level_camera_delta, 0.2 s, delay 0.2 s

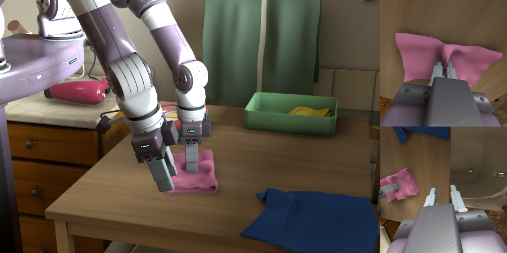R -48 460 972, 27 95 17, -11 20 -97, 35. L -2 554 1239, 0 100 0, 2 0 -100, 12. Base. Camera 1383, 0 34 94, 100 1 0

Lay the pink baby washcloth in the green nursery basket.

R501500500 L501473501501499501494 B500500500
